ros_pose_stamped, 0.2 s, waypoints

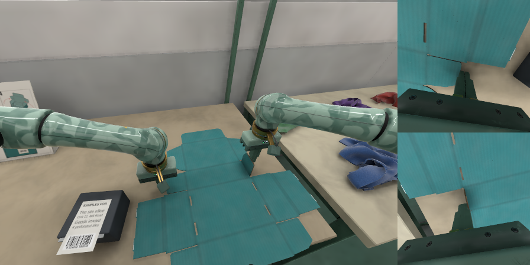R 529 -193 867, -1 2 -100, -21 98 2, 0. L 454 126 812, 0 0 -100, -22 98 0, 0. Base. Head 0 41. Camera 194 1 1282, 76 0 -66, 0 -100 0
right_pose: {position: {x: 0.5288, y: -0.1927, z: 0.8673}, orientation: {x: 0.107, y: -0.994, z: -0.009, w: 0.004}}
right_gripper: {position: 0.0000}
left_pose: {position: {x: 0.4538, y: 0.1255, z: 0.8120}, orientation: {x: -0.110, y: 0.994, z: 0.002, w: 0.001}}
left_gripper: {position: 0.0000}
base: {forward: 0.0000, left: 0.0000, turn_left: 0.000}
head: {pan: 0.001, tilt: 0.714}

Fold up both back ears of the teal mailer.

right_pose: {position: {x: 0.5225, y: -0.1668, z: 0.8517}, orientation: {x: 0.107, y: -0.993, z: -0.053, w: 0.008}}
left_pose: {position: {x: 0.4543, y: 0.1265, z: 0.8105}, orientation: {x: -0.109, y: 0.994, z: 0.001, w: 0.003}}
left_gripper: {position: 0.0050}
head: {pan: -0.002, tilt: 0.715}
